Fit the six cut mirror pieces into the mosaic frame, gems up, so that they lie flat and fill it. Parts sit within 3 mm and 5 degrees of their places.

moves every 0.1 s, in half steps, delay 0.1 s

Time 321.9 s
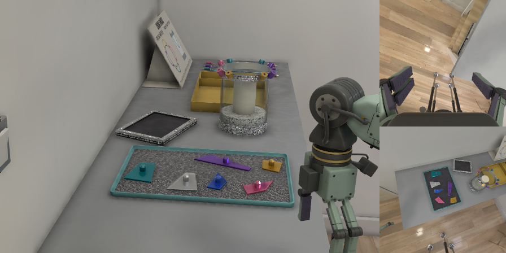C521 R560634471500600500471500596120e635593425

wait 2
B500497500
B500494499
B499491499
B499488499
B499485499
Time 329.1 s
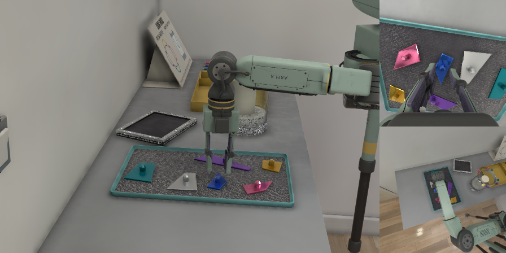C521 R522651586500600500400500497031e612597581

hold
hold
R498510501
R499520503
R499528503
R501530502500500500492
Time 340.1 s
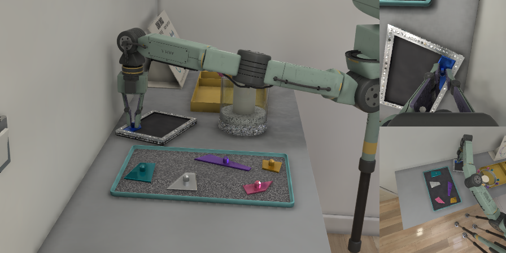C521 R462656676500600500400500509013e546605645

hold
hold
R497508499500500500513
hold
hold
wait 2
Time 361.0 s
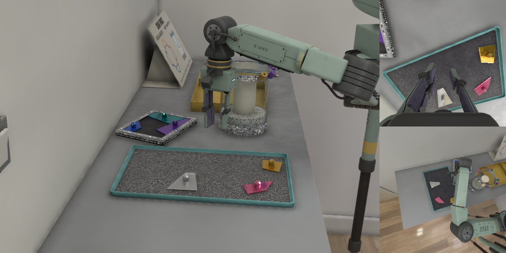C521 R524637623499600500587500451031e601594585

R562510375499526498500e594520472
R564512374499524498500e594504483
R564516374499520498500
R556526392499512498500
R545540414499506498500
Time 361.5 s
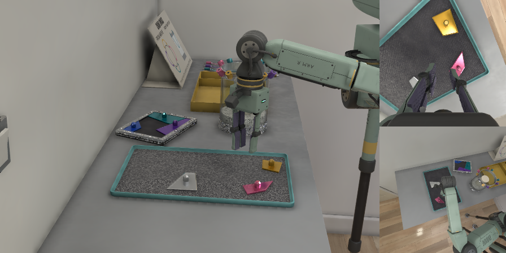C521 R541640590500600500575501434031e626599578

R529548442
R512544472
R504534491
R502522499
hold
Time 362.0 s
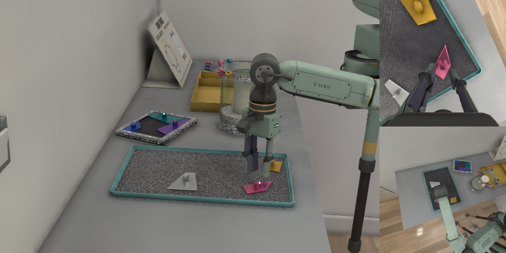C521 R546651579500600500574500433031e635606577

R498502501
hold
hold
hold
R500510500500502500500
R500520500
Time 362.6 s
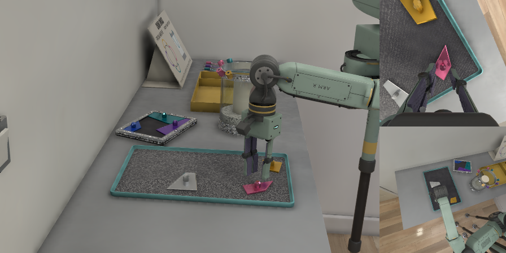C521 R546651579500600500574500433031e635606577

R500528500
R500526500500500500492
R500520500
R500514500
R500508500
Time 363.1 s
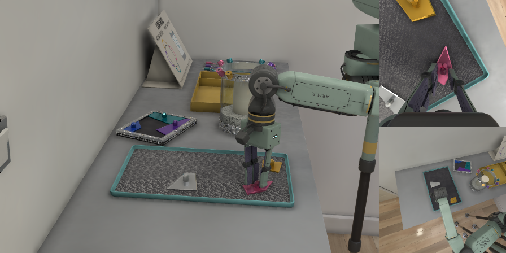C521 R546658579500600500573500432023e635609576

hold
hold
R500500500500502500477
hold
hold
hold
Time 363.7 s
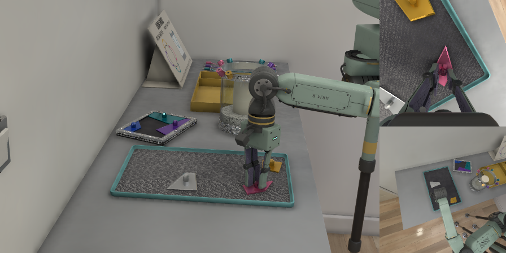C521 R546658579500600500573500431015e635610576

hold
hold
hold
hold
hold
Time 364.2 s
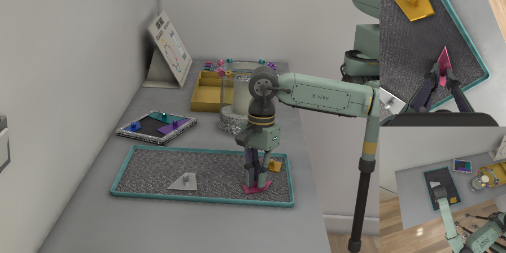C521 R546658579500600500573500431013e635610576

hold
R500484500
R501462502
R495436507500504500500
R486422520500510500500e486436515
R468430546500522500500e466436517
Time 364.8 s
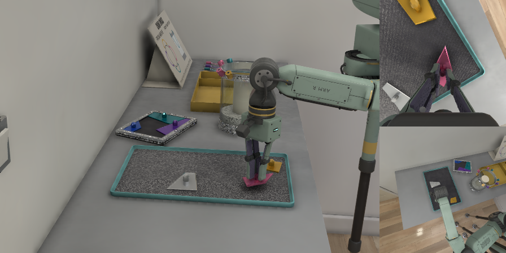C521 R546651580500600500572500431013e634606577

R451446572500538500500
R433474596500560500500
R422494609500578500500
R417500617500588500500
R418500618501592502500
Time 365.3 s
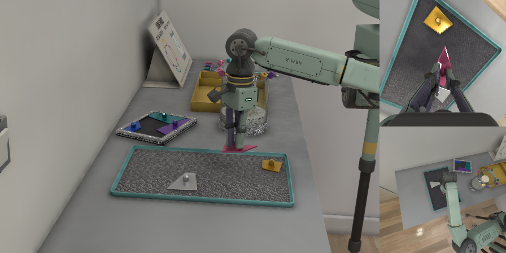C521 R532640600500600500537499407013e618597580

R420500617501590502500
R417500621501592502500
R418500618500592500500
R418502618500594500500
R418502618501594502500
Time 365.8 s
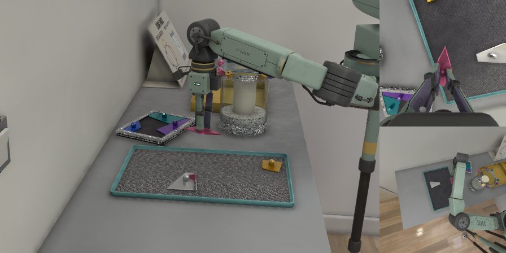C521 R510639631501600500455500411013e588599590

R420502617501590502500
R421502619501590502500
R421502619501588502500
R420504622501582502500
R423506620499568503500
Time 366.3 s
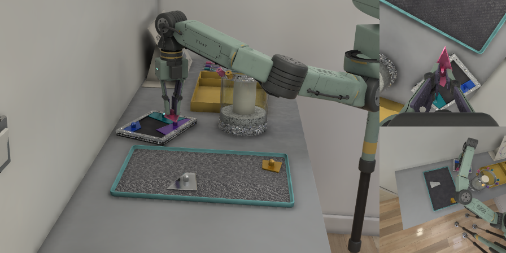C521 R487640666501600500402501481013e556602621

R431516609500544504500
R440526592500522504500
R459538561501508502500
R477540532
R491532508
